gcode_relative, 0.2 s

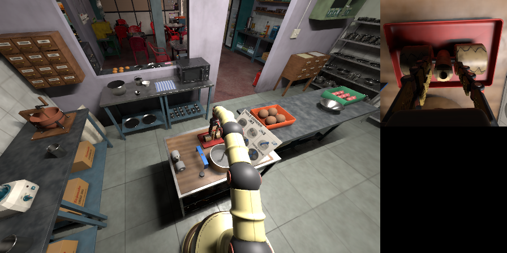R 846 -54 108, -2 0 -100, 33 -95 -1, 50. Base. Camera 63 189 1026, 69 -2 -72, -3 -100 0

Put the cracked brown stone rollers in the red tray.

G91 G1 X0.3 Y0.1 Z-0.3 A0.0 B0.0 C0.0 S49.9
